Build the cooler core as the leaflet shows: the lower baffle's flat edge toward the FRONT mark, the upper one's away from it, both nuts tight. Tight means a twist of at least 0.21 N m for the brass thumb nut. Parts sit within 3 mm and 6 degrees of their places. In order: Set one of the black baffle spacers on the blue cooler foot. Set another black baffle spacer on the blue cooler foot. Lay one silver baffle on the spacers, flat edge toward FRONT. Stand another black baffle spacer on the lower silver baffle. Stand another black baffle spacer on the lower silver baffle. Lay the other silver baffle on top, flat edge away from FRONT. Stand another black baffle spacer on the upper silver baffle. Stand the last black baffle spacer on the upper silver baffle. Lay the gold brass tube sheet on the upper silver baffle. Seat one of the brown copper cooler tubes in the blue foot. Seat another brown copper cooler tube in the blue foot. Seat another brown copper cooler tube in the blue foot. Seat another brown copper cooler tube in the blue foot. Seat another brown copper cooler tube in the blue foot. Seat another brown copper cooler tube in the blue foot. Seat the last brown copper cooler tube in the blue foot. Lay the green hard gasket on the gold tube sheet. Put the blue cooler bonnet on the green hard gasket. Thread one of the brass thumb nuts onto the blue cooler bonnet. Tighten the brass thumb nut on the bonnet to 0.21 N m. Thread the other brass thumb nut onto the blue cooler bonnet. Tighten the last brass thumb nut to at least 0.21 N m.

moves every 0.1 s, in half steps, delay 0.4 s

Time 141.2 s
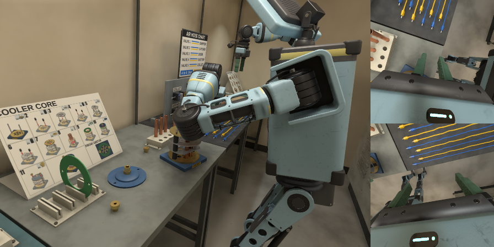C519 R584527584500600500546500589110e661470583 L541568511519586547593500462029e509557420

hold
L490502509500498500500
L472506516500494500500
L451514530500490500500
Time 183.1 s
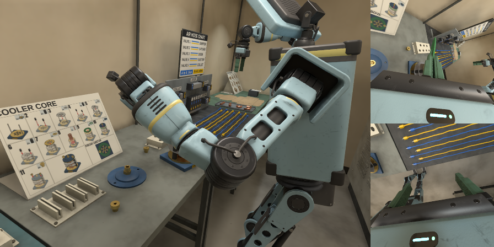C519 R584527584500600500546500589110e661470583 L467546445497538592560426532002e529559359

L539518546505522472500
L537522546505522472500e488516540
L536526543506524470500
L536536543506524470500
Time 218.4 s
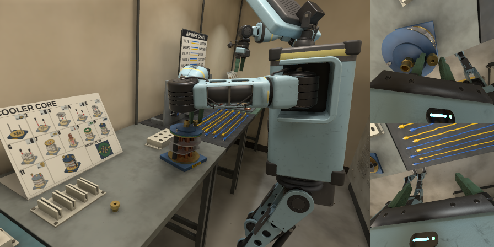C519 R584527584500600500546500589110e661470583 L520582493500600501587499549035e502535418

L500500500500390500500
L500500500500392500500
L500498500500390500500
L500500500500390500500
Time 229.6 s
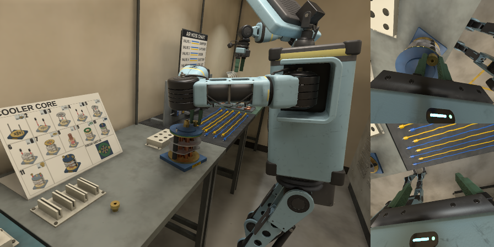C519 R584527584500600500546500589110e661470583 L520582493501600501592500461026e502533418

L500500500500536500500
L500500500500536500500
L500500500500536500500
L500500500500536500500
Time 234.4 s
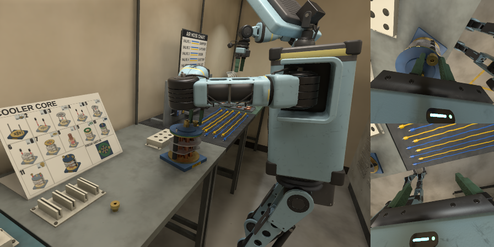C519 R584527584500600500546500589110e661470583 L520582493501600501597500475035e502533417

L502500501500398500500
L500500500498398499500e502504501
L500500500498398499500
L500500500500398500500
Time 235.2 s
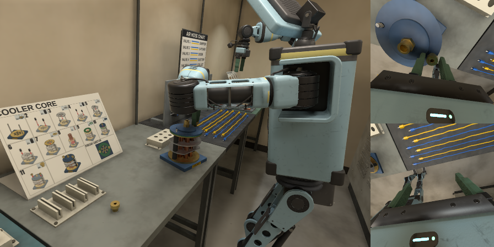C519 R584527584500600500546500589110e661470583 L520582493501600501527499596035e502536418

L500500500500498500500
hold
L500500500500506500479e497492501
L500500500500544500500e496488500
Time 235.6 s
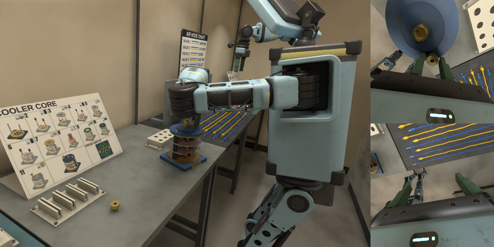C519 R584527584500600500546500589110e661470583 L520582493501600501472499596035e503538418

L499500497500584500500
L498500499500602500500
L498500499500604500500
L500500500502604501500
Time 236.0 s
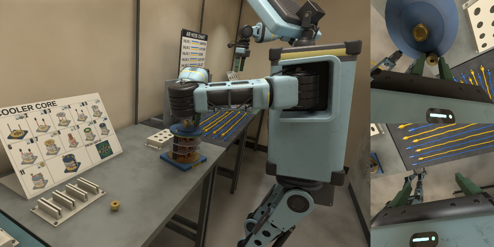C519 R584527584500600500546500589110e661470583 L520582493501600501477499597027e503538418

L500500500502604501500e498486499
L500500500500606500500
L500500500500606500500
L500500500500606500500
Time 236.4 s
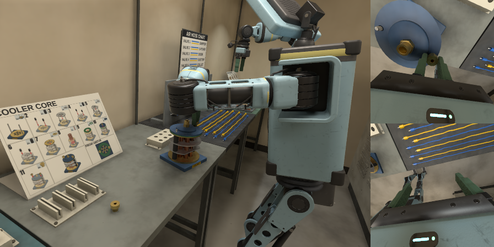C519 R584527584500600500546500589110e661470584 L520582493501600501550499587026e502536418

L500500500500600500500
L500500500500576500500
L500500500500548500500
L500500500501538498500e499492497
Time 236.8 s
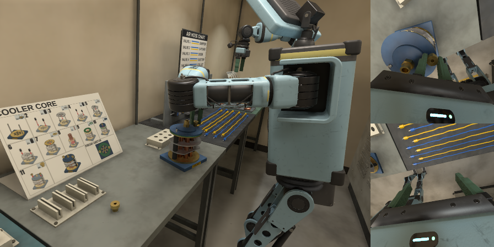C519 R584527584500600500546500589110e661470583 L520582493501600501597499526025e502534418

L500500500501536498500
L500500500500534500500
L500500500500534500500
L500500500501534498500
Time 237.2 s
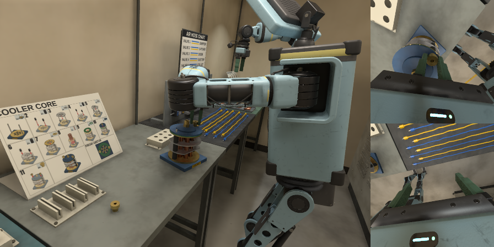C519 R584527584500600500546500589110e661470583 L520582493500600501597500475025e502534418

L500500500501534498500
L500500500501534498500
L500500500501536498500
L500500500501536498500
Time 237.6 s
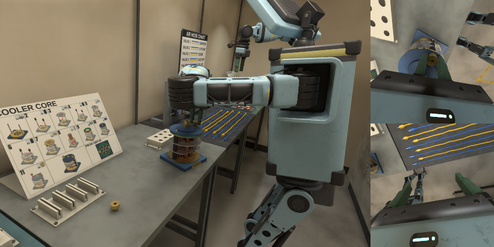C519 R584527584500600500546500589110e661470583 L520583493500600501587500451025e502532418

L500500500501534498500
L500500500500534500500
L500500500500534500500
L500500500501534498500
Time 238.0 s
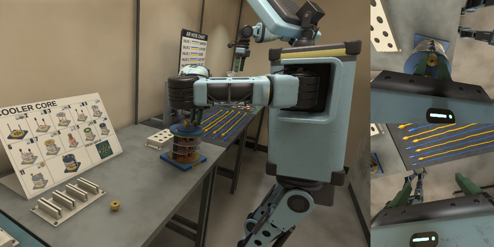C519 R584527584500600500546500589110e661470583 L520583493500600501571500429025e502532418

L500500500501536498500
L500500500500536500500e499490497
L500500500500500500500
hold
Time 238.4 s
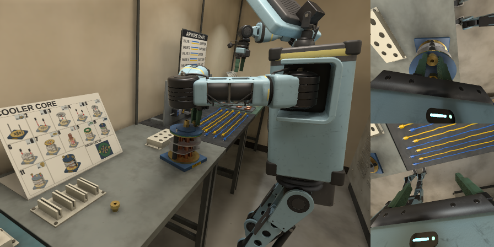C519 R584527584500600500546500589110e661470583 L520583493500600501551500414025e502532418

hold
hold
hold
hold
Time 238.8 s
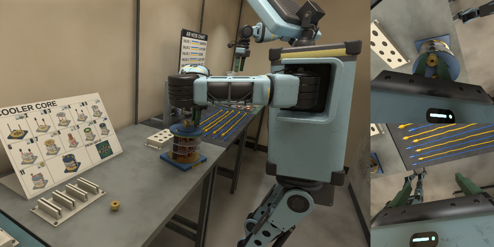C519 R584527584500600500546500589110e661470583 L520583493500600501541500409025e502531418

hold
L500500500500526500500
L500500500500550500500
L500500500500538500500
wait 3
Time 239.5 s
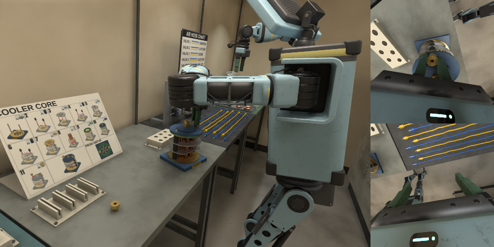C519 R584527584500600500546500589110e661470583 L520583493500600501535500406025e502531418

hold
L500500500500538500500
L500500500500568500500
L500500500500552500500
L500500500500520500500
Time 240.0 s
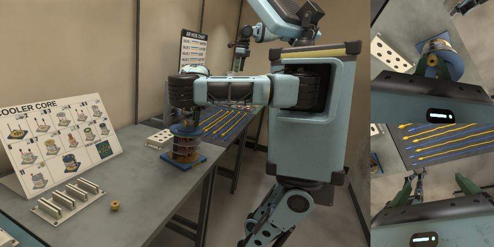C519 R584527584500600500546500589110e661470583 L520583493500600501519501402025e502531418

hold
hold
hold
hold
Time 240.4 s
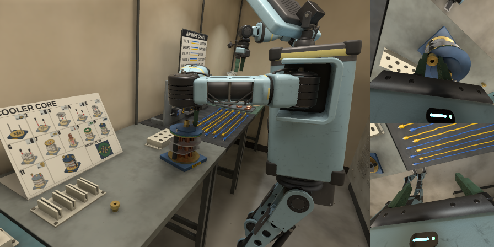C519 R584527584500600500546500589110e661470583 L520583493500600501488501401025e501531418

L500500500500524500500
L500500500500544500500
L500500500500534500500
hold
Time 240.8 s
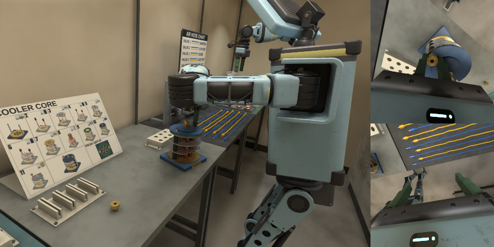C519 R584527584500600500546500589110e661470583 L520583493500600501486501401025e502531418

hold
hold
hold
L500500500500502500517
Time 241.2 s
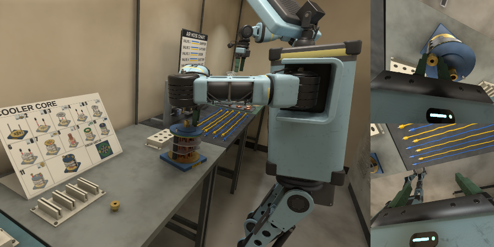C519 R584527584500600500546500589110e661470583 L520583493500600501467501406025e501531418

hold
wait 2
L500494500
L500480500
L500468500
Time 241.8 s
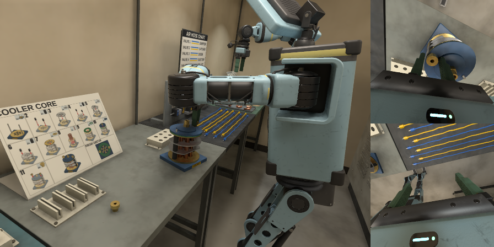C519 R584527584500600500546500589110e661470583 L520583493500600500466500406042e502531418

L500466500
L500472500
hold
hold
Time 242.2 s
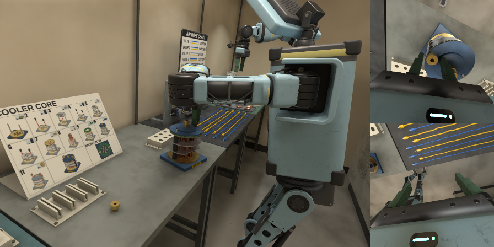C519 R584527584500600500546500589110e661470583 L520581493500600500465500406042e501530418

hold
hold
hold
hold
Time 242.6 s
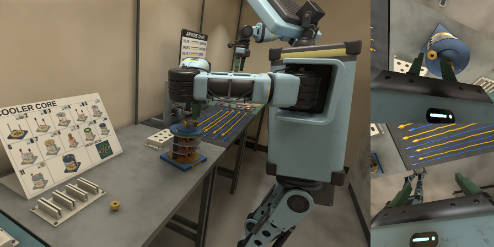C519 R584527584500600500546500589110e661470583 L520575493500600501465501406042e501527418

hold
hold
hold
hold
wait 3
